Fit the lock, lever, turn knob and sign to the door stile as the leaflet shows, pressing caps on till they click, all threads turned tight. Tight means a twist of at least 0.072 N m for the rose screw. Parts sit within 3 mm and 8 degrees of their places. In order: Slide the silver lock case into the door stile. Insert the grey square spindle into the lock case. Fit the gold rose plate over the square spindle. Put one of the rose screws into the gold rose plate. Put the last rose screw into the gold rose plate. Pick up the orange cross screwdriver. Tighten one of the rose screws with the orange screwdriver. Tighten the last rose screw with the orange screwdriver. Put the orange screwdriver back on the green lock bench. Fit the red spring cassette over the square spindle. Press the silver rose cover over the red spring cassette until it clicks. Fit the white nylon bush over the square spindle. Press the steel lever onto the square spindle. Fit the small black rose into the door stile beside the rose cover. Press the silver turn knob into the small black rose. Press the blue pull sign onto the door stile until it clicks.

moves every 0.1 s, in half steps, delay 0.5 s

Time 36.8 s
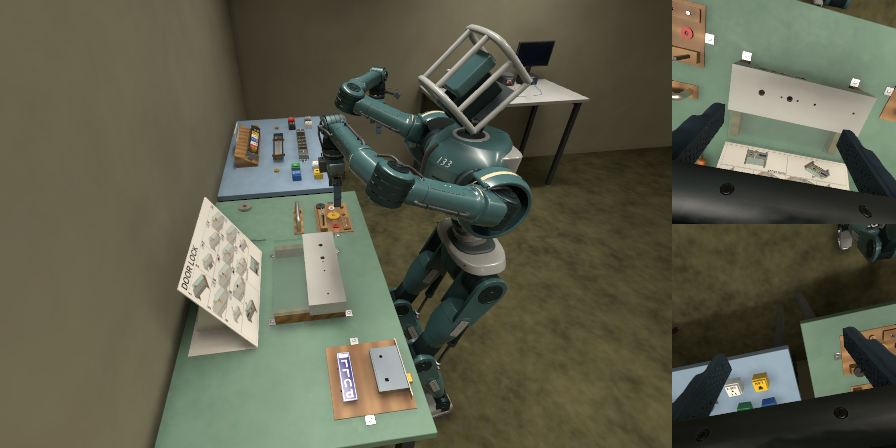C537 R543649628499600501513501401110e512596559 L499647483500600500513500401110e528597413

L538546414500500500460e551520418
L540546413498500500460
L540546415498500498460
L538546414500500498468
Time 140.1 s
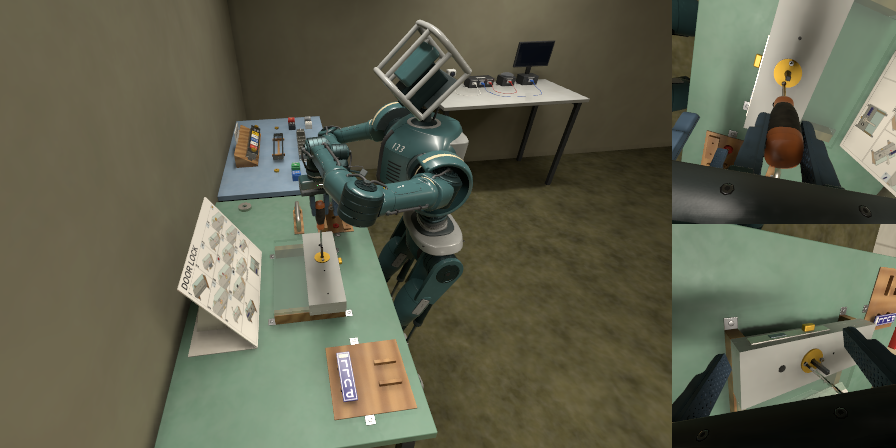C537 R505683509506585448540450423110e493653609 L487661480500600501401500487028e513606408

L498508500498620502500e496514499
L494508497500620500500e496516501
L498508498500620502500e498518498
L498508498500620502500e498518498
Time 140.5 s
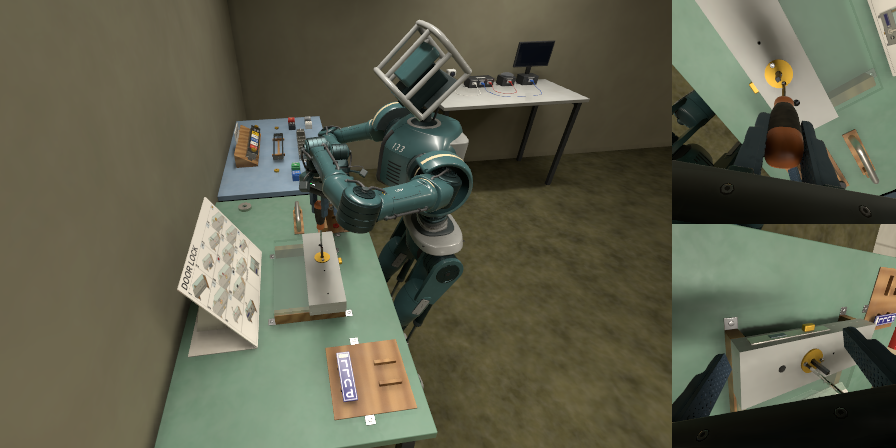C537 R505683509506585448540450423110e493653609 L486661480501600501428500569028e512609408

L498508498500620502500e498516500
L498508498500610502500e498514500
L498508498500570502500
hold
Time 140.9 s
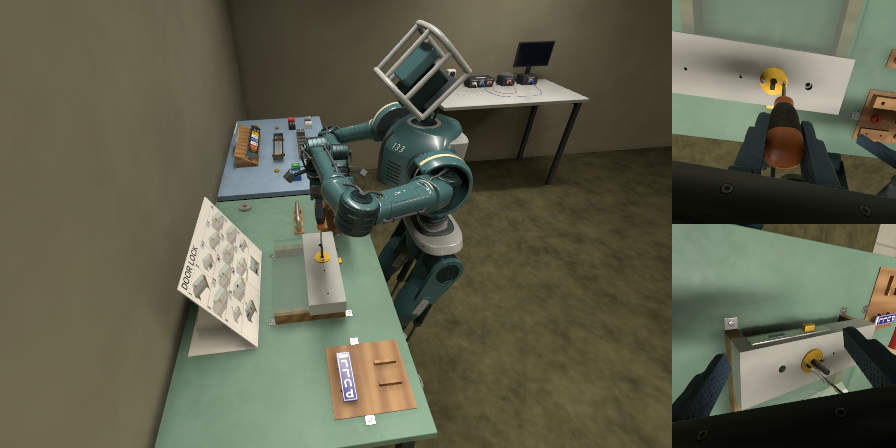C537 R505683509506585448540450423110e493653609 L486661480501600500507499600028e511612408

hold
hold
L498500498
L498494498500494502500
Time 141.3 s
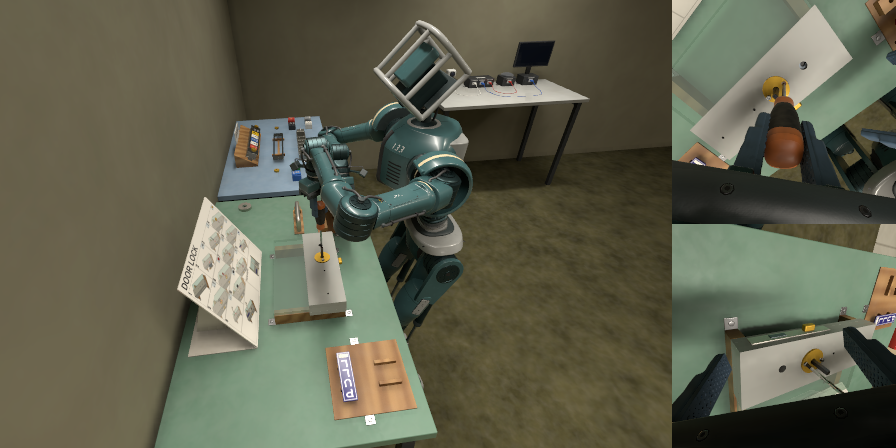C537 R505683509506585448540450423110e493653609 L487661480501600501580499560028e510615408

L498492498500456502500
L498494502498414502500
L500500500500396500500e502484502
L500500502500392500500
L500500500500392500500
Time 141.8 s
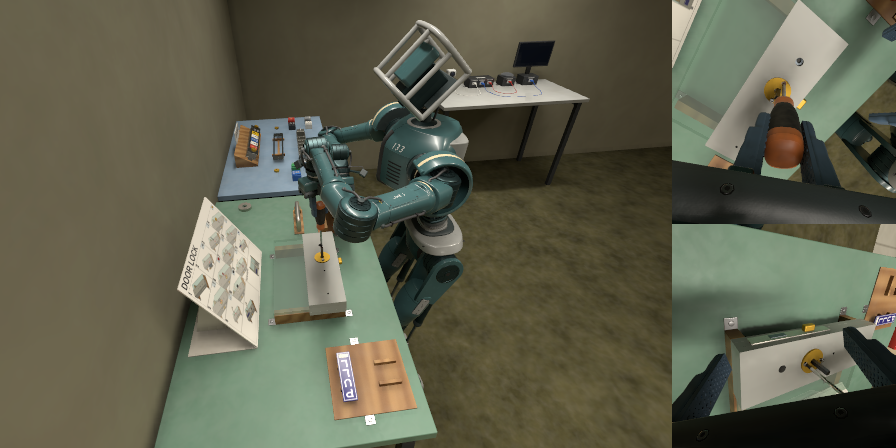C537 R505683509506585448540450423110e493653609 L487661480501600501586499551028e510615408

L502500498502392500500e506484499
L500500498502392500500
L500498500500392500500
L502500500500392500500e504484501
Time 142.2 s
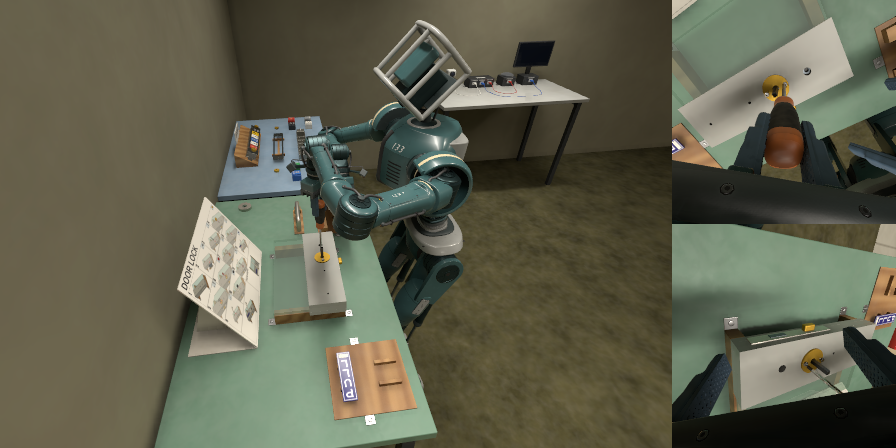C537 R505683509506585448540450423110e493653609 L486660480500600500549500587028e511613408

L500500502500392500500
L502500498502392500500
L502498498502390500500e506484501
L498500500500390498500
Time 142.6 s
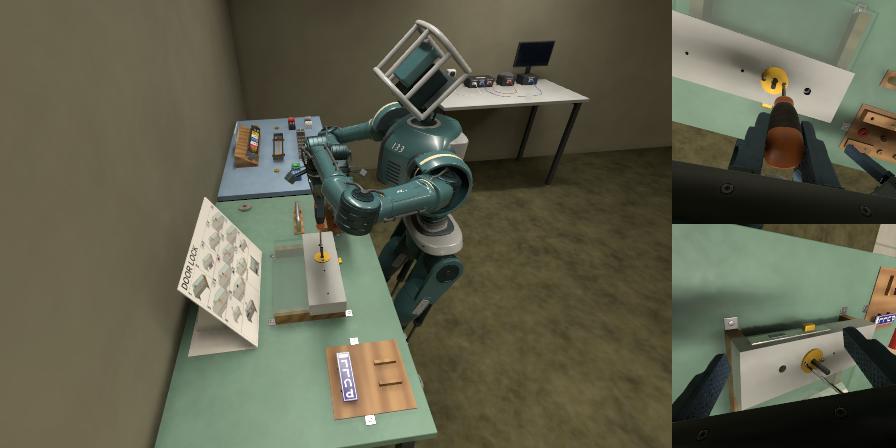C537 R505683509506585448540450423110e493653609 L486660479500600500469499595028e512610408

L496500501500392498500
L500500500500392500500e506480501
L502500500500398500500
L502498500500438500500
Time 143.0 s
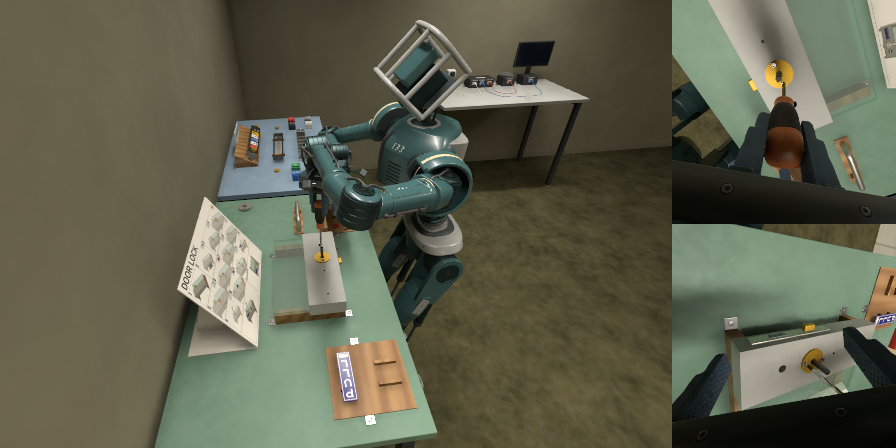C537 R505683509506585448540450423110e493653609 L486660480500600500410500543028e512607408

L500500500500478500500
hold
hold
L500506500
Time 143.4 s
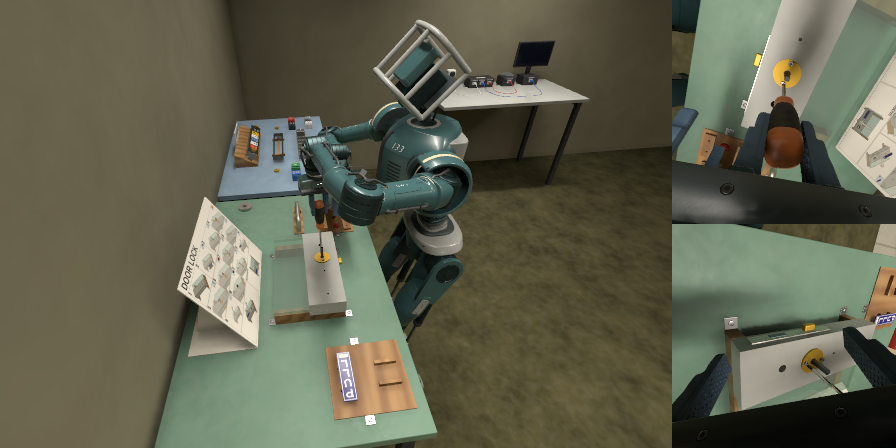C537 R505683509506585448540450423110e493653609 L486660479500600500404500473028e513604409

L500510502500506500500
L500508498500540500500
L502508498500580502500e498512498
L502506498500598502500e498512500
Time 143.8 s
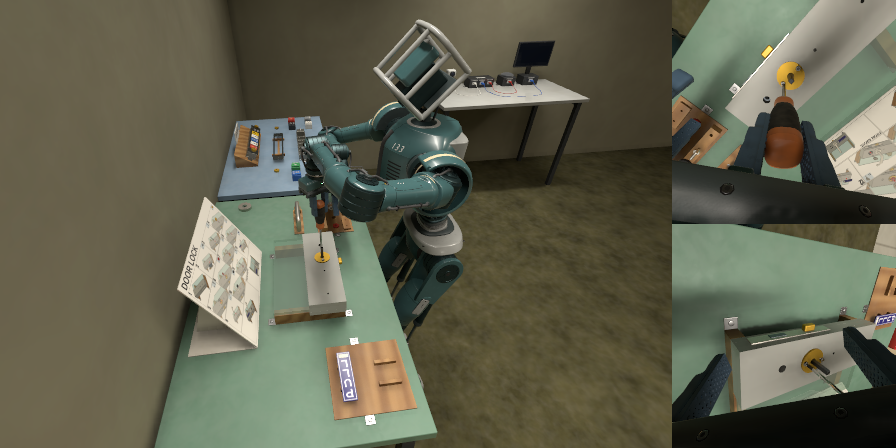C537 R505683509506585448540450423110e493653609 L486660479500600500421500438028e513602409

L498506500498600500500
L498506500498600500500
L498506502498602500500e494514499
L500506498500602502500
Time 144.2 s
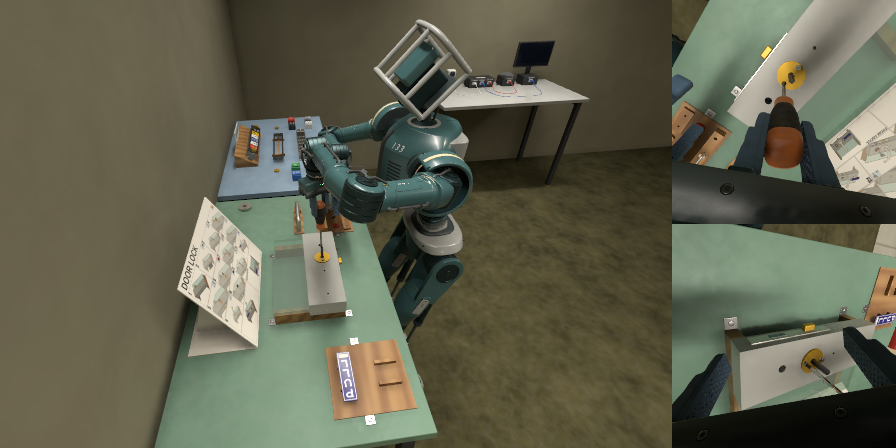C537 R505683509506585448540450423110e493653609 L486661480500600501414501449028e513604409

L500506498500602502500
L496506501498600500500e494514501
L496506501498594500500
L500506498500560502500
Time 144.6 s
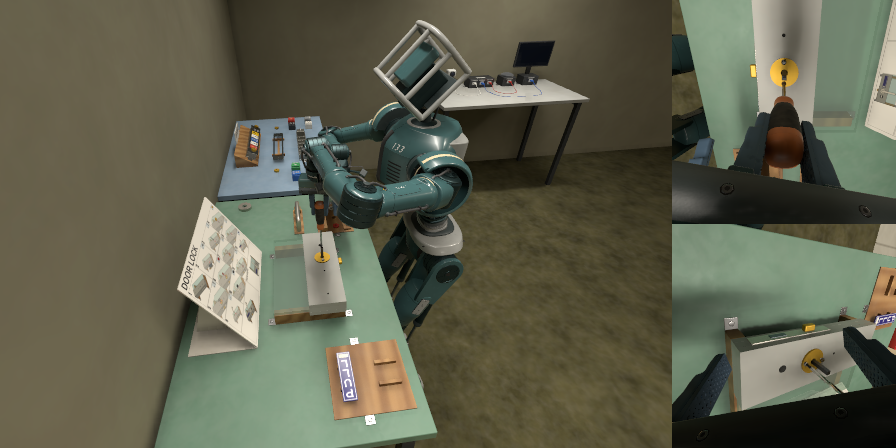C537 R505683509506585448540450423110e493653609 L487661480500600501402500520028e512607408

hold
hold
hold
L496506501498516500500
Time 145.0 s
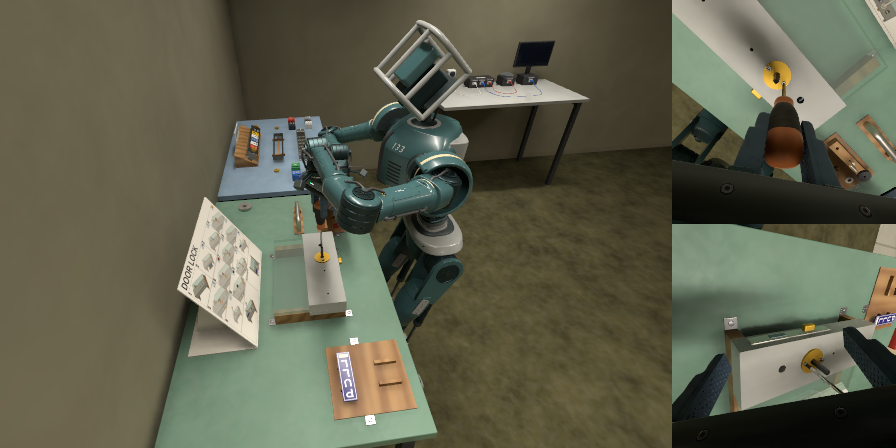C537 R505683509506585448540450423110e493653609 L486661480501600501442500582028e512609408

L496506501498532500500
L500506498500536502500
L500506500500536502500e503498496
L500506500500538502500
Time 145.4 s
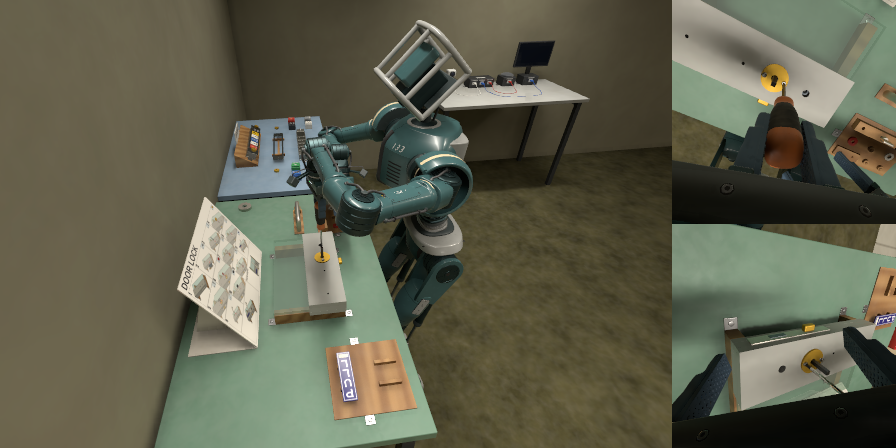C537 R505683509506585448540450423110e493653609 L487661480500600501465499594028e512611408

L500506502498538502500
L496506499500536500500
L496506499500536500500
L500506500500528502500
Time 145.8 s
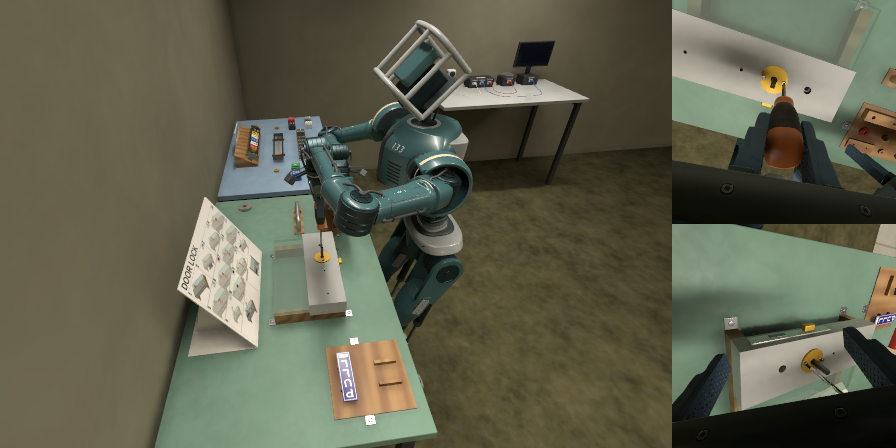C537 R505683509506585448540450423110e493653609 L487661480501600501483500598028e511612408

L500500500500488500500
hold
hold
hold
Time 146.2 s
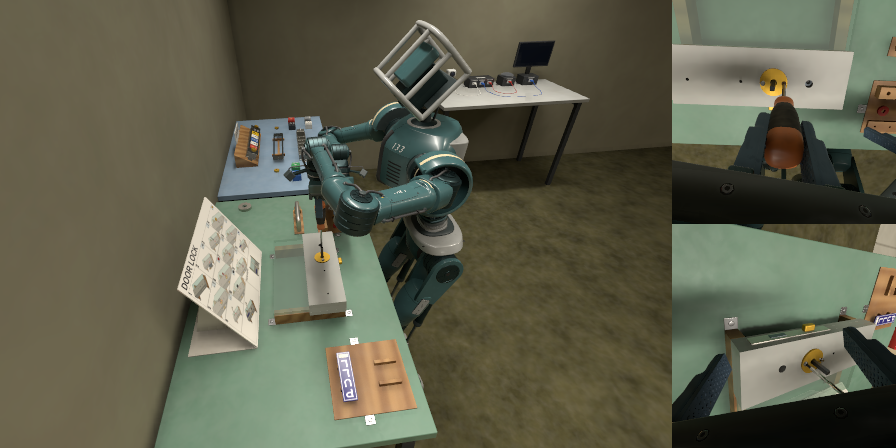C537 R505683509506585448540450423110e493653609 L487661480501600500509500600028e511612409

hold
L500498500500490500500
L500494500500482500500
L500488500500486500500
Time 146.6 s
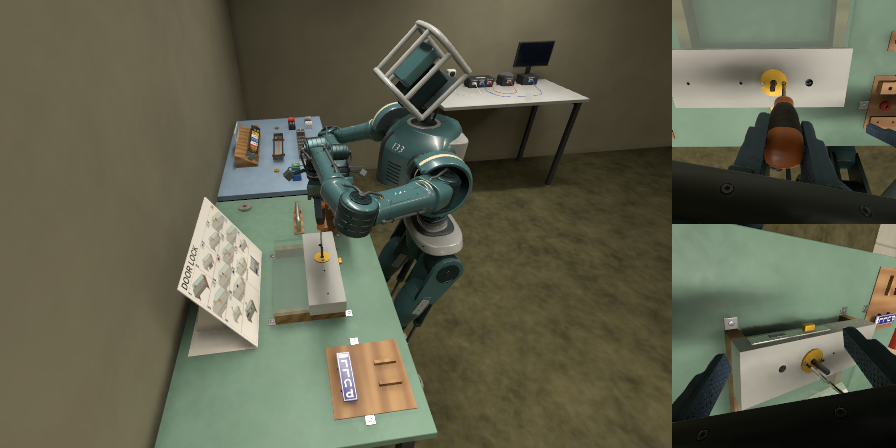C537 R505684509506585448540450423110e493653609 L486661480501600500510500599028e511612408

L500482500500492500500
L502486498500476500500
L508494497500454500500e506486497
L518500498500432502500e508484497
L520500499500416502500e511482495
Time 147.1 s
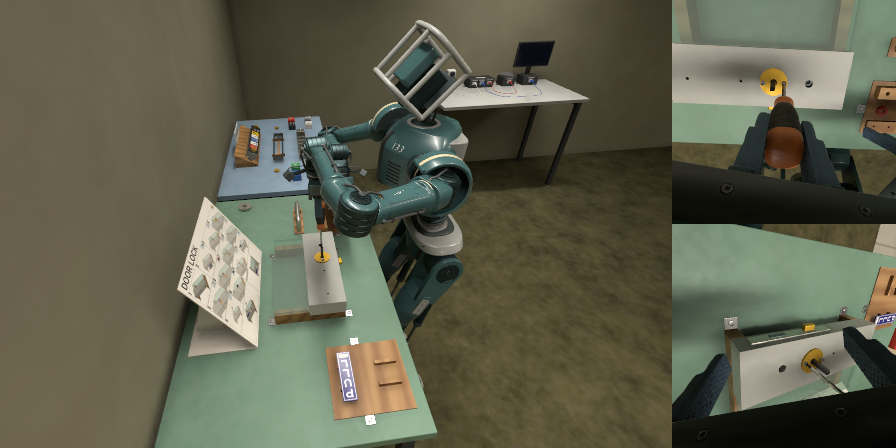C537 R505683509506585448540450423110e493653609 L486661480501600500504500600028e511612408

L519500496500410500500e511484495
L517500494500408500500e511484493
L515500490500408500500e513486490
L512500485500408500500e518484488
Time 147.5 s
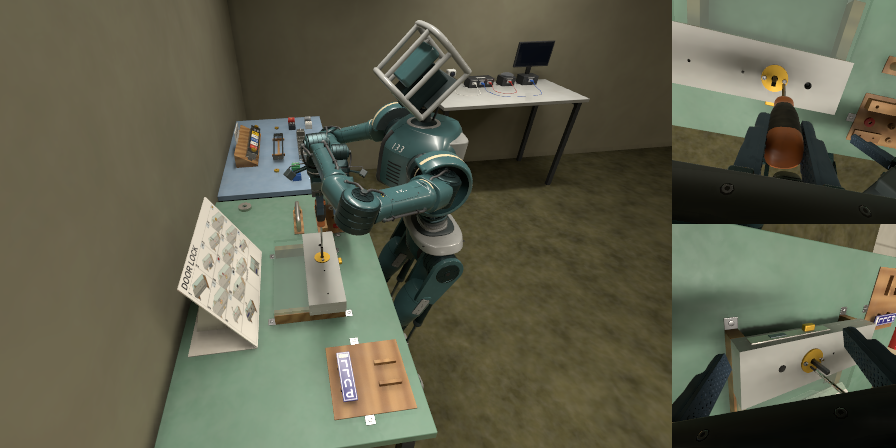C537 R505683509506585448540450423110e493653609 L487658480501600500484500599028e512610408

L508500485500408500500
L504498484500408500500
L500498482500408500500
L499500478502408500500
